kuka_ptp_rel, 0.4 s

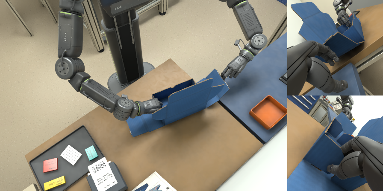R joints 40 34 -52 75 105 -56 -75, 522 -86 33, 5 34 -94, 10 93 34, 0, tips 15 35 104, 20 45 105, 8 45 106, -9 36 47, -18 35 42. L joints 50 52 -68 60 142 -62 -100, 541 278 56, 11 -40 -91, -24 88 -42, 41, tips 13 -13 104, 20 -66 105, 5 -66 105, -8 -34 55, -18 -33 50. Torso joints 801. Base. Camera 893 -281 938, -45 17 -88, 45 89 -6

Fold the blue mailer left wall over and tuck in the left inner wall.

R: GRIP(0.3)
L: PTP_REL {A1 -1.79, A2 -3.35, A3 1.32, A4 -1.22, A5 0.44, A6 0.06, A7 -1.98}
L: GRIP(41.9)
